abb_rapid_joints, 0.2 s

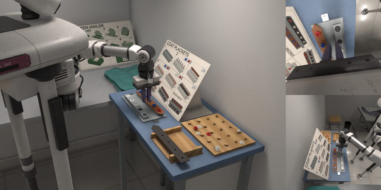R joints -56 98 81 125 82 94 41, 632 -40 82, 4 4 -100, -93 36 -2, 13. Torso joints 597. Camera -254 -898 741, 63 63 -46, 70 -71 -1
MoveAbsJ [-56.2,98.0,81.3,125.4,81.5,93.9,41.1], vmax, fine, tool0;
g_MoveTo 12.8;
Set_torso [596.9];

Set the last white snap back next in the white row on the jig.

MoveAbsJ [-46.2,99.9,82.6,124.5,82.4,93.8,32.1], vmax, fine, tool0;
